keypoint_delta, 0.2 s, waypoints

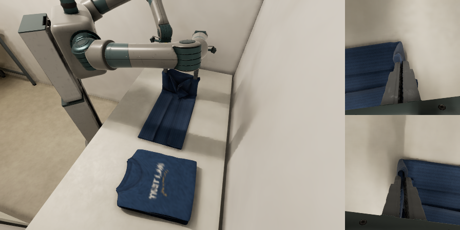R 176 637 882, 6 100 6, -29 7 -96, 8. L -24 636 945, 2 100 6, 28 -7 96, 4. Base. Camera 839, 3 76 65, 100 -4 0

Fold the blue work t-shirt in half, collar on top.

R487476449502498515500502507 L487476450501499505503500513 B500500500
